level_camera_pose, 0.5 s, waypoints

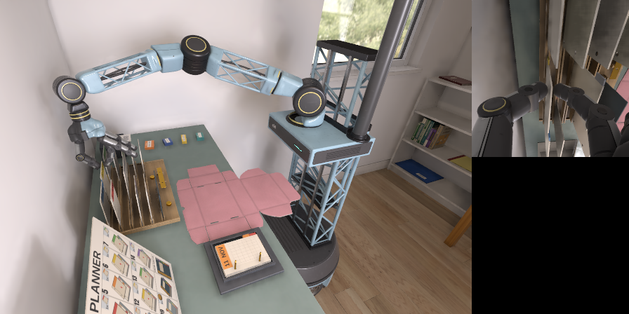R -487 561 789, 13 99 -5, 92 -11 37, 7, tips 0 -16 176, 30 125 157, 0 14 178, -30 124 157. Base. Camera 717, 2 55 84, 100 -3 0
R378640447513599495592489537007t500500500i500500500m500500500r500500500 B500500500

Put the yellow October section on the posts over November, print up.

R378641447513599495592489537000t500505500m500494500
